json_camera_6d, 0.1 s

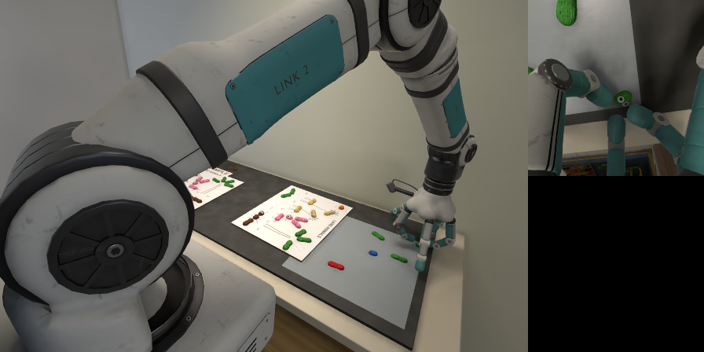R 393 167 682, -4 91 42, 98 11 -14, 21, tips 0 -18 132, 111 -36 131, 11 15 133, -10 15 133, -109 -35 133. Base. Camera 453, 3 -90 -43
{"arm": {"position": [0.393, 0.167, 0.682], "rotation": [0.173, -0.412, 0.895, 0.984, 0.106, -0.142], "gripper": 0.021, "thumb": [0.000, -0.018, 0.132], "index": [0.111, -0.036, 0.131], "middle": [0.011, 0.015, 0.133], "ring": [-0.010, 0.015, 0.133], "little": [-0.109, -0.035, 0.133]}, "base": [0.000, 0.000, 0.000]}

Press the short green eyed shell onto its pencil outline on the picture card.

{"arm": {"position": [0.396, 0.170, 0.681], "rotation": [0.182, -0.410, 0.894, 0.983, 0.110, -0.150], "gripper": 0.021, "thumb": [0.000, -0.018, 0.132], "index": [0.112, -0.036, 0.130], "middle": [0.011, 0.015, 0.133], "ring": [-0.010, 0.015, 0.133], "little": [-0.112, -0.036, 0.129]}, "base": [0.000, 0.000, 0.000]}
